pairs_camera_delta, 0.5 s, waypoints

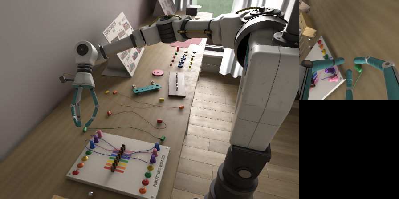R -268 97 881, -3 99 -10, 2 10 99, 26, tips 0 -19 199, 17 10 200, -17 10 200. Base. Camera 645, 1 -81 -59

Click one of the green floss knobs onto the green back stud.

position x=+4 y=+15 z=+28 rotation rx=+0.3 ry=-1.2 rz=-1.0 grip=-4 thumb thumb_x=+0 thumb_y=+2 thumb_z=+0 index index_x=-3 index_y=-2 index_z=+0 middle middle_x=+3 middle_y=-2 middle_z=+0 | base forward=+0 left=+0 turn_left=+0.0
